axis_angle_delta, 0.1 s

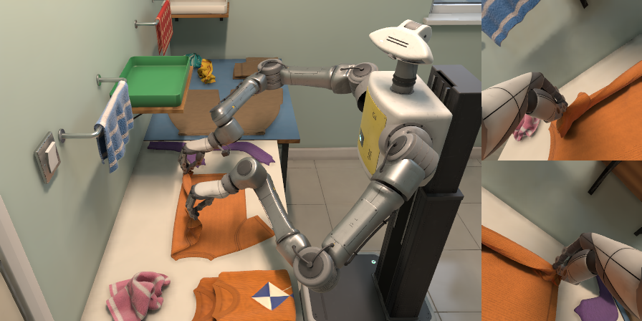R 739 -152 47, 32 0 -95, 95 0 32, 0, tips 19 54 130, 29 58 135, 5 58 136, -11 52 131. L 679 139 91, 33 2 -95, -94 -5 -33, 0, tips 20 -59 129, 23 -65 137, 6 -49 130, -11 -54 131. Base. Camera 537 1149 984, 0 -82 -57, -100 0 -1

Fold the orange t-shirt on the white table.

right position: 0.0 0.0 0.1; rotation: 0.18 -0.86 0.47 0.1; thumb: 0.2 2.4 -1.3; index: -0.9 -2.0 -1.0; middle: 0.0 -1.1 -0.6; ring: 0.0 0.0 0.0
left position: 0.0 0.0 0.0; rotation: -0.62 -0.77 0.17 0.1; thumb: 0.2 -2.0 -1.3; index: -0.2 2.7 -1.2; middle: 0.0 0.0 0.0; ring: 0.0 -0.1 0.0
base: 0.0 0.0 0.0
